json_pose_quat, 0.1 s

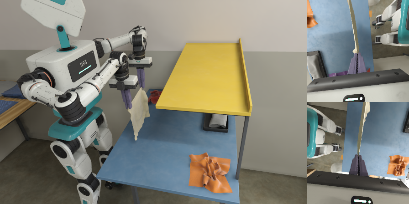R 384 -24 267, -1 9 -100, 99 10 0, 3. L 360 192 267, 2 -8 -100, -99 -11 -1, 2. Base. Camera 887 -815 841, -36 77 -52, 92 37 -9
{"right": {"position": [0.384, -0.024, 0.267], "rotation": [0.031, -0.670, -0.741, -0.030], "gripper": 0.003}, "left": {"position": [0.360, 0.192, 0.267], "rotation": [0.025, 0.744, -0.666, 0.034], "gripper": 0.002}, "base": [0.000, 0.000, 0.000]}

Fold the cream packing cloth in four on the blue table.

{"right": {"gripper": 0.006}, "left": {"rotation": [0.025, 0.744, -0.667, 0.034], "gripper": 0.000}}
